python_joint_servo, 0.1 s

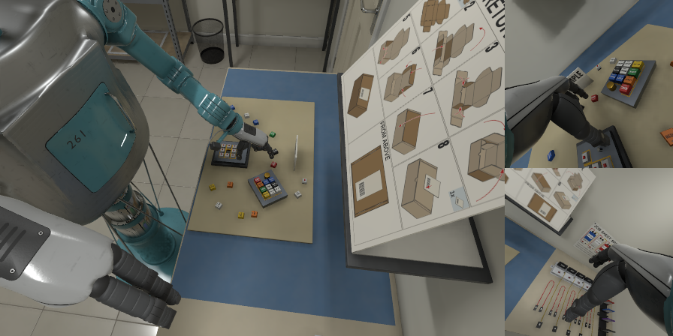R joints 126 54 -80 97 -92 97 -137, 472 -287 529, 0 0 -100, 100 0 0, 96, tips 15 -12 123, 21 106 124, 4 106 125. L joints 14 27 -31 116 -2 -88 56, 435 220 55, 0 0 -100, -94 -34 0, 60, tips 15 3 124, 15 -99 125, 7 -44 74. Torso joints 404. Base. Camera 628 -307 818, -20 52 -83, 95 32 -3
right.servo_j([2.196, 0.944, -1.391, 1.692, -1.604, 1.689, -2.400])
right.gripper.move(0.096)
right.move_thumb(0.015, -0.012, 0.123)
right.move_index(0.021, 0.106, 0.124)
right.move_middle(0.004, 0.106, 0.125)
left.servo_j([0.238, 0.470, -0.543, 2.027, -0.028, -1.540, 0.970])
left.gripper.move(0.060)
left.move_thumb(0.015, 0.003, 0.124)
left.move_index(0.015, -0.099, 0.125)
left.move_middle(0.007, -0.044, 0.074)
torso.move(0.404)
base.move(0.000, 0.000, 0.000)

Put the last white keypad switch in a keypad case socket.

left.servo_j([0.267, 0.461, -0.542, 2.005, -0.013, -1.541, 0.953])
left.gripper.move(0.054)
left.move_thumb(0.016, -0.001, 0.124)
left.move_index(0.015, -0.094, 0.125)
left.move_middle(0.007, -0.044, 0.073)
